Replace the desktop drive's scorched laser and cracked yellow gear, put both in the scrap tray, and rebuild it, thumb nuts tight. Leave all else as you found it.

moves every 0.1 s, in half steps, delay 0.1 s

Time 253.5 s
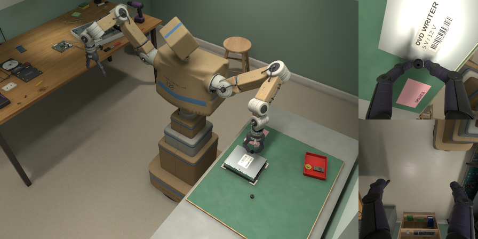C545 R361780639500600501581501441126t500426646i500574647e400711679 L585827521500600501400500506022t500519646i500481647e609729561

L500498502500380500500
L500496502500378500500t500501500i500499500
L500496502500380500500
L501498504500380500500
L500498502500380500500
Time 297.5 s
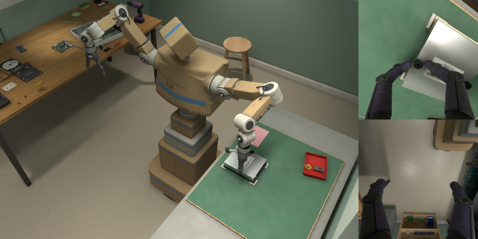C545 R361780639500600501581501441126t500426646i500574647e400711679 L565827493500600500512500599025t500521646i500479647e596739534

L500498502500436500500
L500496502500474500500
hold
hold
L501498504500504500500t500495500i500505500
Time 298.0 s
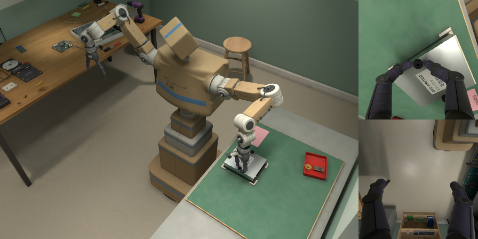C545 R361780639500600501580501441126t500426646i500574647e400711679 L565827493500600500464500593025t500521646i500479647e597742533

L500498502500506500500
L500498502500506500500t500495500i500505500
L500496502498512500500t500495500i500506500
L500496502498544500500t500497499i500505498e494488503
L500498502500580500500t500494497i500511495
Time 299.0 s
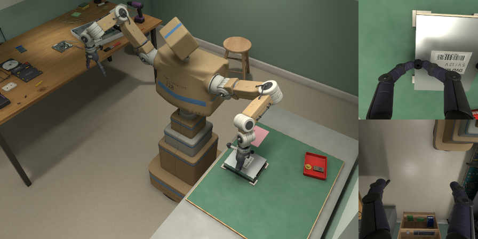C545 R361780639500600501580501441126t500426646i500574647e400711679 L565828493500600500562500578013t500515645i500485646e595737534

L500496502500620500500
L500496502500622500500
L500496502500622500500
L500496502498620500500e482476503
L500496502498622500500
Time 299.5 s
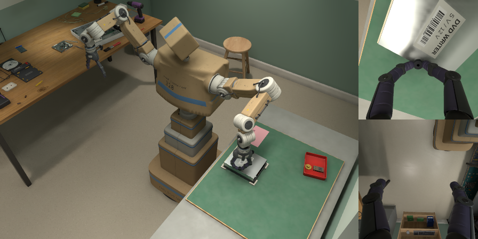C545 R361780639500600501581501441126t500426646i500574647e400711679 L565828493500600501600500495013t500515645i500485646e592733535

L500494502500622500500
L500496502500622500500
L500496502500622500500
L501496504500620500500
L501496504500620500500
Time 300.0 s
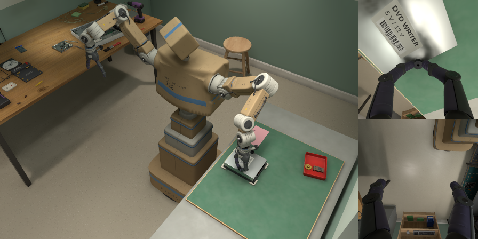C545 R361780639500600501580501441126t500426646i500574647e400711679 L565828493500600500533500406013t500515645i500485646e588728536

L500496502500622500500
L501496504500620500500e490492500
L501496504500618500500
L501496504500622502500e502502500
L501496504500620500500
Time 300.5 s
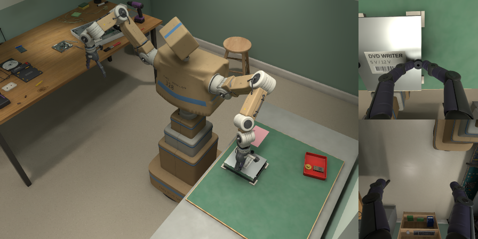C545 R361780639500600501580501441126t500426646i500574647e400711679 L565828493501600500433501426013t500515646i500485646e584725536

L500496502498620500500e502504500
L500496502500620500500
L500496502500618500500e504504497
L501496504500618500500
L501496504500614500500
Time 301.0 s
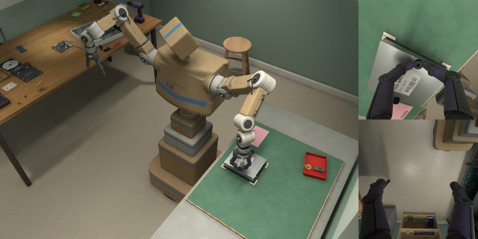C545 R361780639500600501580501441126t500426646i500574647e400711679 L565828493500600500401500511013t500515646i500485646e584725536

L501496504500602500500
L500496502500566500500
hold
hold
hold
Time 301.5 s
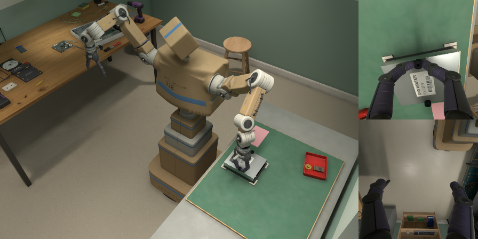C545 R361780639500600501581501441126t500426646i500574647e400711679 L565828493500600500431500572013t500515645i500485646e582723537

L500496502500498500500t500495498i500508497
L500496502500490500500t500499500i500501500
L501496504500456500500t500502500i500498500
L501496504500420500500t500504500i500496500
L500496502500394500500
L500496502498384500500
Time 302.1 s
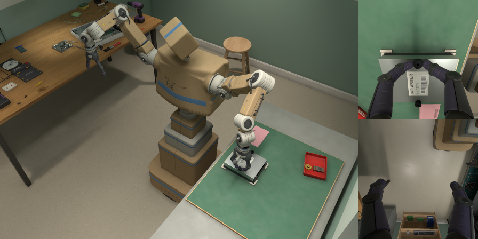C545 R361780639500600501581501441126t500426646i500574647e400711679 L565828494500600500413500549019t500518646i500482647e584724537

L500498502498380500500
L500498502500378500500t500501500i500499500
L500498502500380500500
L500498502500378500500i500499500
L500498502500380500500
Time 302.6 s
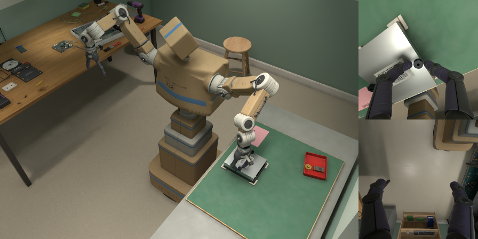C545 R361780639500600501580501441126t500426646i500574647e400711679 L565828493500600500414500449023t500520646i500480646e589728536

L502496502500380500500
L500496502500380500500
L500498502500380500500
L500498502502378500500
L500498502502378500500
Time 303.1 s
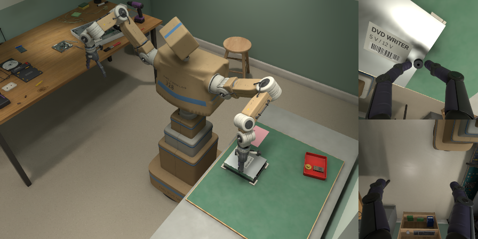C545 R361780639500600501580501441126t500426646i500574647e400711679 L565828493500600500502500400024t500520646i500480646e593733535

L501498504500380500500
L503496504500378500500
L500496502500376500500
L500498502500378500500e497506494
L500498502500378500500
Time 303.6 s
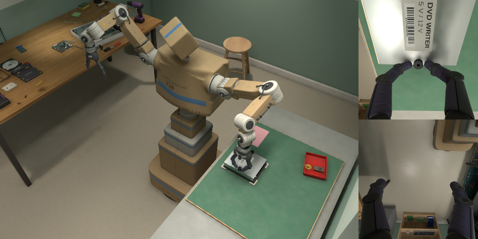C545 R361780639500600501580501441126t500426646i500574647e400711679 L565827493500600500589500454024t500520646i500480646e596738534

L501496504500378500500
L500496502500380500500e496496499
L500498502500378500500
L500498502500376500500e495498497
L500498502500378500500e496494499
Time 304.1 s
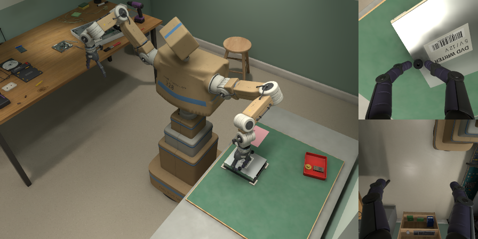C545 R361780639500600501580501441126t500426646i500574647e400711679 L565827493500600500583500556024t500520646i500480646e596739534

L502496502500380500500
L503496504500382500500
L501498504500388500500
L500498502500398500500
L500498502500434500500
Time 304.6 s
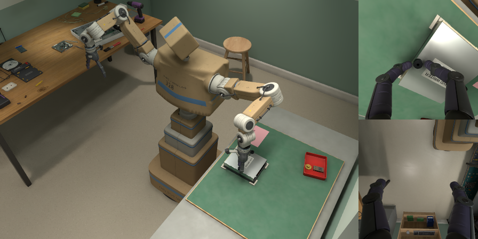C545 R361780639500600501580501441126t500426646i500574647e400711679 L565828494500600500493500600024t500520646i500480646e597740534

hold
hold
hold
L500496502498502500500t500496500i500505500
L500496502498504500500
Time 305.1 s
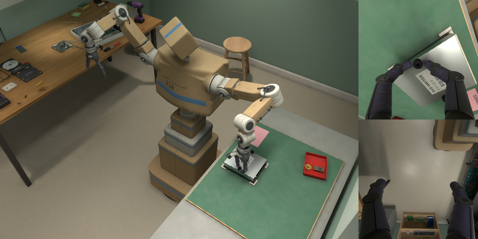C545 R361780639500600501580501441126t500426646i500574647e400711679 L565828493500600500465500594024t500520646i500480646e597742533

L500496502500506500500t500496500
L500498502500512500500i500502500
L500498502500544500500t500497499i500506498
L500498502500580500500t500493497i500512495
L501496504500604500500t500490496i500516493
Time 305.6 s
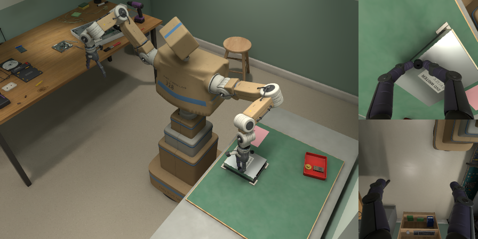C545 R361780639500600501580501441126t500426646i500574647e400711679 L565828493500600500486500599016t500517646i500484646e597741533

L501496504500618500500t500490496i500514494e487478504
L501496504500620500500i500514494
L500496502500622500500
L500496502500620500500
L500496502500620500500
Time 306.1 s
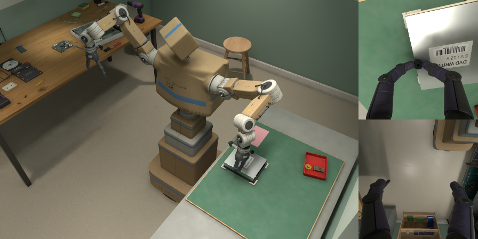C545 R361780639500600501581501441126t500426646i500574647e400711679 L565828493500600500577500564014t500515645i500485646e595737534

L500496502500622500500
L500496502500620500500
L500496502500620500500
L500496502500622500500e480476502
L500496502500620500500
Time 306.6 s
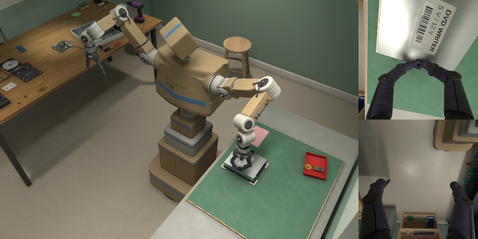C545 R361780639500600501580501441126t500426646i500574647e400711679 L565828493500600500593500463014t500515645i500485646e592732535

L500496502500620500500
L500496502500620500500
L500496502498624500500
L500496502498622502500
L500496502500618500500
